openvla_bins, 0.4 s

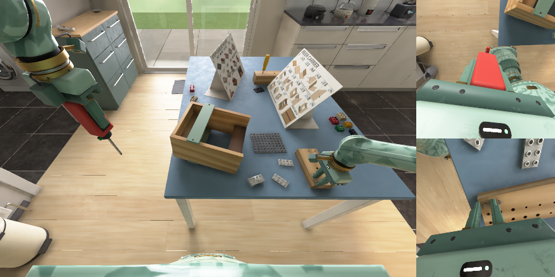R 440 165 623, 0 64 77, -2 -77 64, 22. L -273 -44 373, 2 63 77, 96 19 -18, 42. Base. Head 0 50. Camera 635, 0 -64 -77

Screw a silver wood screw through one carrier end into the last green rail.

128 128 127 128 129 129 0 128 128 128 128 128 128 74 128 128 128 128 128
